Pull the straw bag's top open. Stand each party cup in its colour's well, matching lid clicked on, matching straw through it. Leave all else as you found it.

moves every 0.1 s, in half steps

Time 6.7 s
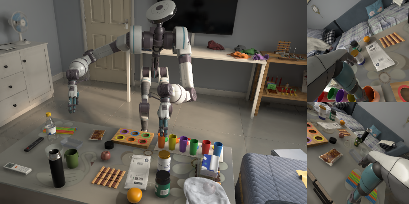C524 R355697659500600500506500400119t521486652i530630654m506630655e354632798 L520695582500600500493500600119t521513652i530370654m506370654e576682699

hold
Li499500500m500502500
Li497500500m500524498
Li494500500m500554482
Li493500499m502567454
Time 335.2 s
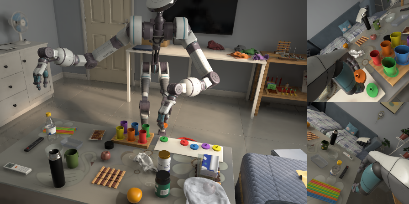C524 R305652646500600493481493402026t521525653i522590654m509554593e360635768 L521700611500600499546500589051t522479653i530407654m506407655e621652711

L400488495500516500500
L395496495502518501500e436502455
L394500497502520501500e434498454
L393498494499520502500e431498455
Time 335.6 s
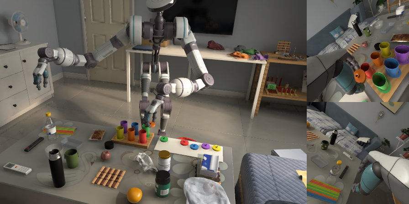C524 R305652646500600493481493402026t521525653i522590654m509554593e360635768 L499699610500600500558499582051t522479653i530407654m506407655e606653701

L393500496499518502500e427500460
L395500495500518500500e425498461
L400500495498518499500e426494464
L412504495497516501500e436494472
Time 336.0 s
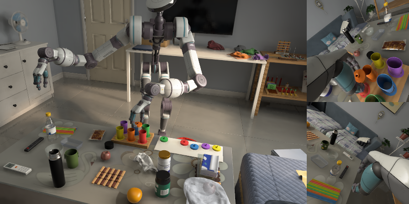C524 R305652646500600493481493402026t521525653i522590654m509554593e360635768 L476700609501600500568500573051t522479653i530407654m506407655e590652693

L430506498499512502500e448496479
L456510498499508502500
L475510499499504502500
L490504498
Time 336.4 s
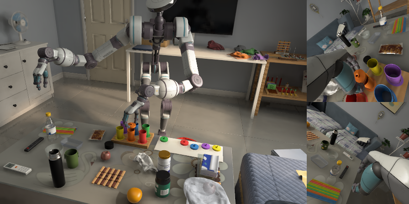C524 R305652646500600493481493402026t521525653i522590654m509554593e360635768 L468701608500600500572500569051t522479653i530407654m506407655e582652689

hold
hold
hold
L500510500
L499520502
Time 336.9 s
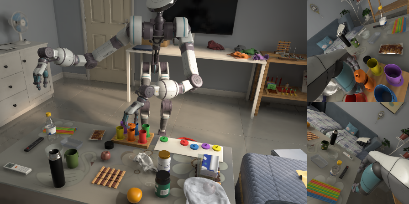C524 R305652646500600493481493402026t521525653i522590654m509554593e360635768 L468703608500600500572500570051t522479653i530407654m506407655e582652690

L497530501
L497532501
L500528500
L500520500
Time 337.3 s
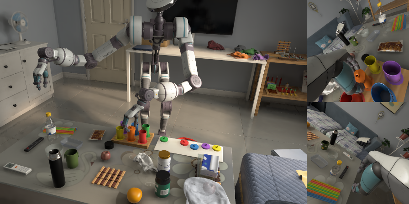C524 R305652646500600493481493402026t521525653i522590654m509554593e360635768 L467709608500600500572500570051t522479653i530407654m506407655e580654691

L498514499
L499512502t500493499i500504500m500503499
Lt500497500i500501500m500501500
L502510501t500499500i500499500m500499500
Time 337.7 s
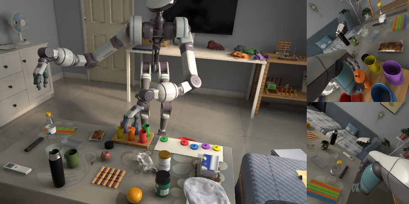C524 R305652646500600493481493402026t521525653i522590654m509554593e360635768 L467709608499600499572501570052t521480653i530407654m506407655e580654692

Lt501500500
Lt501500500i500499500m500498500
Lt500501500i500499500
Lt500503500i500497500m500497500
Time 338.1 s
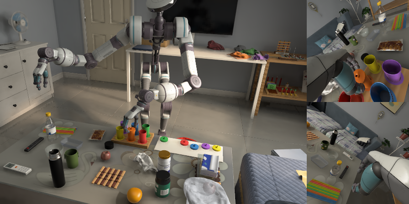C524 R305652646500600493481493402026t521525653i522590654m509554593e360635768 L467710608500600500572501570056t522481653i530405654m506405655e580655692

Lt500504500i500496500m500496500
Lt500503500i500497500m500496500
Lt500501500m500497500
hold
hold
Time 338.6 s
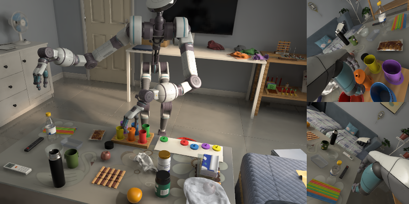C524 R305652646500600493481493402026t521525653i522590654m509554593e360635768 L467710608500600500572501570062t522484653i530401654m506401655e580654692

L500494500
L500488500
L502480501
L501476503
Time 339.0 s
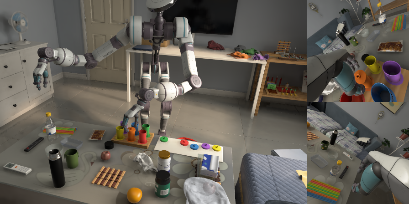C524 R305652646500600493481493402026t521525653i522590654m509554593e360635768 L467707609500600500572501570062t522484653i530401654m506400655e580654692

L501478503
L501484503
L502492501
hold
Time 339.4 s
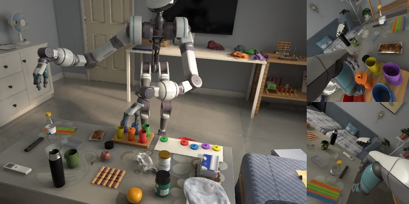C524 R305652646500600493481493402026t521525653i522590654m509554593e360635768 L468705609500600500572501570062t522484653i530401654m506400655e581654691

hold
Lt500496500i500503501m500504500
Lt500492500i500507501m500507500
Lt500489500i500510500m500510500
Lt499489500i500511500m500511500
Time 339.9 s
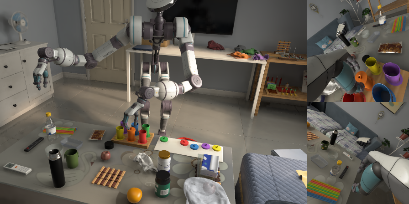C524 R305652646500600493481493402026t521525653i522590654m509554593e360635768 L468705609500600500572501570046t522475653i530409655m506409655e581653691

Lt499490500i500511500m500511500
Lt500490500i500505500m500506500
Lt500496500i500505500m500505500
Lt500496500i500504500m500504500
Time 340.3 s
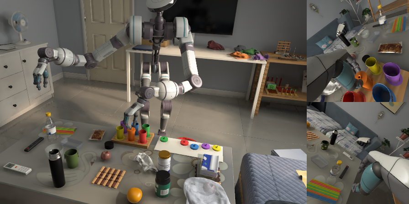C524 R305652646500600493481493402026t521525653i522590654m509554593e360635768 L468705609500600500572501570028t521466653i530418655m506418655e581653691

Lt500500499i500502500m500501500
Lt500495499i500504499m500502499
Lt500498500i500501500m500501500
Lt500498500i500503500m500502500
Lt500496499i500504499m500502499
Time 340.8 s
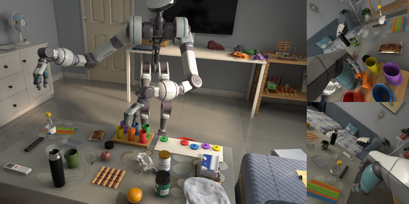C524 R305652646500600493481493402026t521525653i522590654m509554593e360635768 L468705609500600500572501570021t522463653i530422655m506421655e581653691

Lt500501500i499500500m500501500
L500504500t500501500i500498500
L500510500t500502501m500499501
L500518500
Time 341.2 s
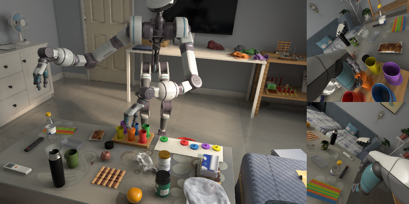C524 R305652646500600493481493402026t521525653i522590654m509554593e360635768 L468706609500600500572501570022t521463653i530421654m506421655e581654691

L500526500
L500526500
L500522500
L500524500
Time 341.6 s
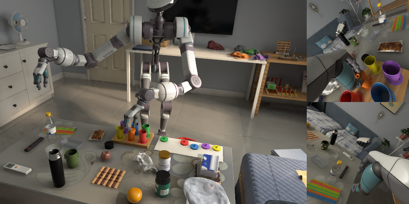C524 R305652646500600493481493402026t521525653i522590654m509554593e360635768 L467708609499600500572501570022t521464653i530422654m506421654e580654692

L502524501e500500500
Lt500499500
Li500499501
hold
L502518501i499498501m500499500
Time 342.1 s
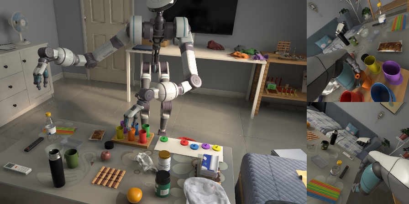C524 R305652646500600493481493402026t521525653i522590654m509554593e360635768 L467708609500600500572500570022t521464653i530422655m506421655e580654691

L502508501
L502492501t500498500
L502470501i500498500
L500458500t501500500m500501500
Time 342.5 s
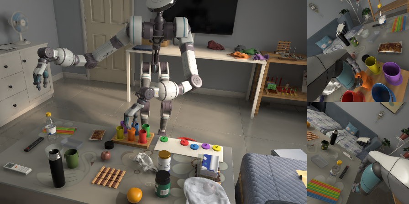C524 R305652646500600493481493402026t521525653i522590654m509554593e360635768 L468704609500600500572501570022t521462653i529420655m506420655e581653691

L500462500t500501500i501501500
L500478500
L500490500i500501500
hold
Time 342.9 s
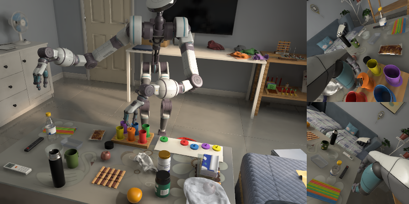C524 R305652646500600493481493402026t521525653i522590654m509554593e360635768 L468700609500600500572501570022t521463653i530421655m506421655e582652690

L500500500
hold
L500506500
L500516500
L500526500
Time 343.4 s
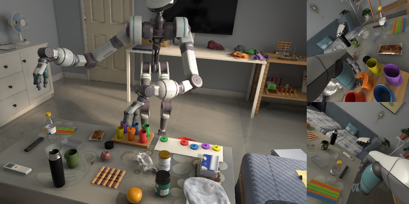C524 R305652646500600493481493402026t521525653i522590654m509554593e360635768 L468702609500600500572500570022t521463653i530421655m506421655e581653690

L498536499
L498540499
L500538500
L500530500
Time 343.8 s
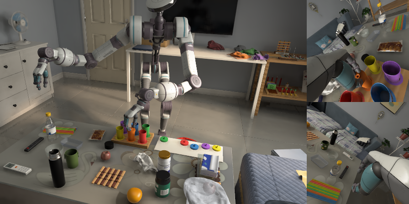C524 R305652646500600493481493402026t521525653i522590654m509554593e360635768 L467708609499600500572501570022t521464653i530422655m506421655e580654692

L500534500
L503536499e501502503
Lt500498500e503504503
Li501498500
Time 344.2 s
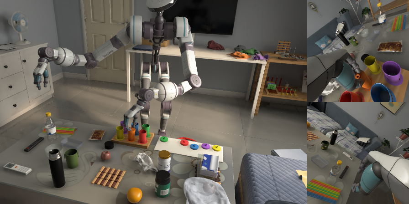C524 R305652646500600493481493402026t521525653i522590654m509554593e360635768 L467708609500600500572500570023t521465653i530422654m506421655e580653691

L504536501t500497500
Lm500499500
L502532501t500496500i500497500
L502524501
L504510501t500496500i500498501
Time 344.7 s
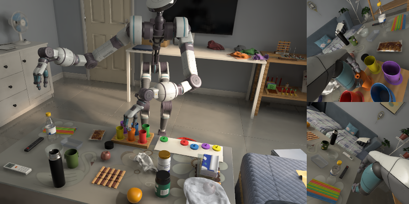C524 R305652646500600493481493402026t521525653i522590654m509554593e360635768 L467708609500600501572499570023t521464653i530420654m506420654e580653691

L506488500
L516468497t500502500i500495501m500496500
L531452497497496501500t500509500i500493500m500493500
L555458495500492500500t500513500i500491500m500490500
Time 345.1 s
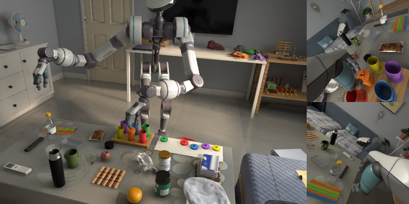C524 R305652646500600493481493402026t521525653i522590654m509554593e360635768 L472701608500600499570501571032t521467653i530414655m506415654e584653691

L577474493500490500500t500514500i500490499m500489500
L596490489500488500500t500513500i500490500m500489500e572494518
L607496487500484500500t500512500i500489500m500489500e578494525
L611498488500484500500t500509500i500492500m500491500e577494529
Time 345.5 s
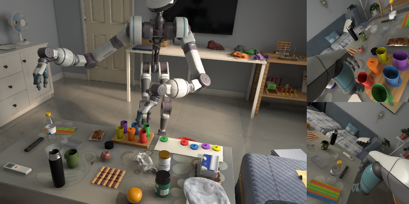C524 R305652646500600493481493402026t521525653i522590654m509554593e360635768 L493699606500600499563501578061t521482653i530401655m506401655e598652695

L611502488502484501500e574492532
L611502488502486501500
L612500486501486498500
L612502486501484498500
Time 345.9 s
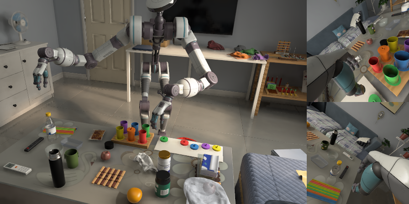C524 R305652646500600493481493402026t521525653i522590654m509554593e360635768 L517699603500600500554500584067t521486653i530398655m506398654e614650702

L611502488500484500500
L611502488500484500500
L612500486500484500500e561478531
L611502488501484498500
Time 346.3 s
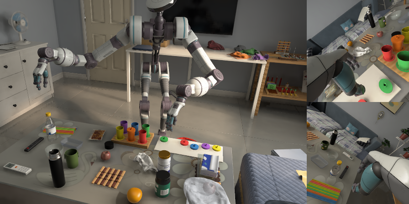C524 R305652646500600493481493402026t521525653i522590654m509554593e360635768 L541699601499600499543501590067t521486653i530398655m506398654e627647710

L613500489501484498500
L610502490500486500500
L612500486500484500500
L611502488500484500500e545476528
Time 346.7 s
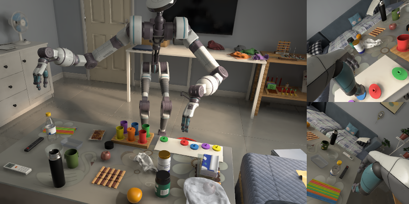C524 R305652646500600493481493402026t521525653i522590654m509554593e360635768 L565699598500600500533500595067t521486653i530398655m506398654e638642717

L611502488500484500500e546472526
L612502486500486500500
L609504487501486498500
L605514488501486498500
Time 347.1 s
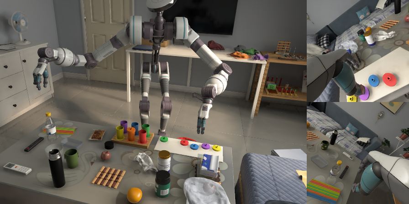C524 R305652646500600493481493402026t521525653i522590654m509554593e360635768 L589700596500600500522500597067t521486653i530398655m506398654e646637722

L598530490500490500500
L592548489500494500500
L584566491500496500500
L573572493
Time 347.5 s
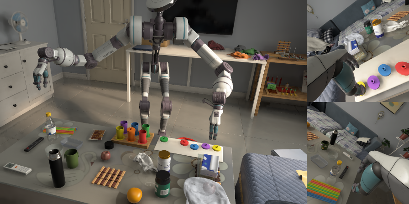C524 R305652646500600493481493402026t521525653i522590654m509554593e360635768 L608711594499600500518500598067t521486653i530398655m506398654e649636725

L562568493e497504501
L547552494e497502497
L534536496e497502497
L518520498
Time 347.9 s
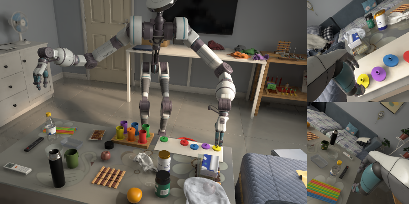C524 R305652646500600493481493402026t521525653i522590654m509554593e360635768 L617721593499600500518500598067t521486653i530398655m506398654e648637725

hold
L500502500
L500500500
hold
L500504500
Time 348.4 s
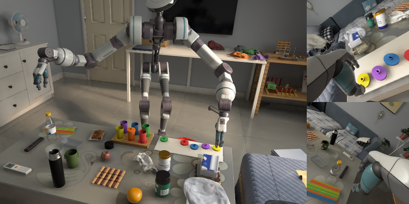C524 R305652646500600493481493402026t521525653i522590654m509554593e360635768 L617722593499600500518500598067t521486653i530398655m506398654e648637725

L501516498
L499528497t500499500i500501500m500501500
L499540497
L498542499
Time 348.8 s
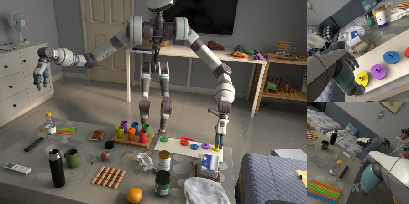C524 R305652646500600493481493402026t521525653i522590654m509554593e360635768 L617727592499600500518500598066t521485653i530399655m506398654e646639724

L498536499
L500526500
L500520500
L498512499
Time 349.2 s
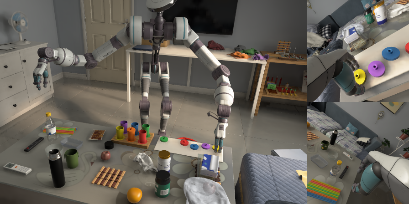C524 R305652646500600493481493402026t521525653i522590654m509554593e360635768 L617733592499600500518500598066t521485653i530399655m506399654e643641723

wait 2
Li499499500
Lt500497500i500503500m500503500
Lt500495500i500505500m500505500
hold
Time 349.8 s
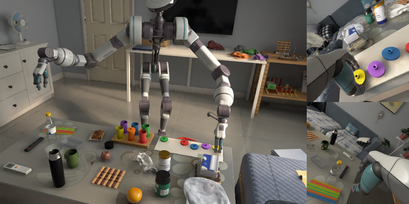C524 R305652646500600493481493402026t521525653i522590654m509554593e360635768 L617733592499600500518500598063t521485653i530401655m506401654e643641723

Li500505500m500505500
Li500505500m500505500
Lt501495500i500505500m500505500
Li500505500m500505500
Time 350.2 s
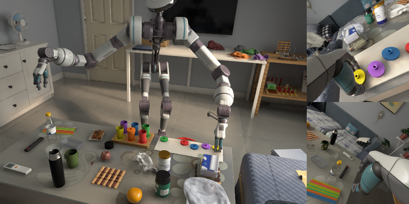C524 R305652646500600493481493402026t521525653i522590654m509554593e360635768 L617733592499600500518500598057t521484654i530406655m506408654e643641723

Lt501494500i500505500m500505500
Lt501499500i500505500m500499500
Li500505500m500499500
Lt501498500i500501500m500501500
